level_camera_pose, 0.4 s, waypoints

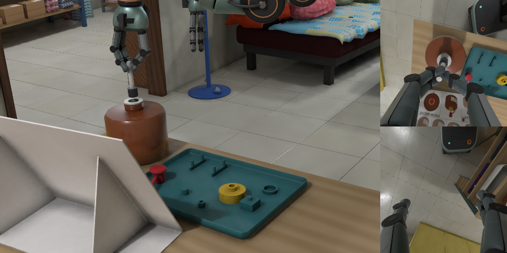R 0 446 1752, 0 100 0, -14 0 -99, 126, tips 0 -75 146, 12 74 147, -12 74 147. L -171 404 1392, -9 100 1, 88 8 -47, 0, tips 0 6 145, 12 -5 145, -12 -11 146. Base. Camera 645, -3 38 92, 100 7 0
R500611688500600500486500401126t500500500i500500500m500500500 L457601598491600501588508453000t500500500i500500500m500500500 B500500500

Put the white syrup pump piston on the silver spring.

L457603598490599501588509453000t500493496i500503499m500507497
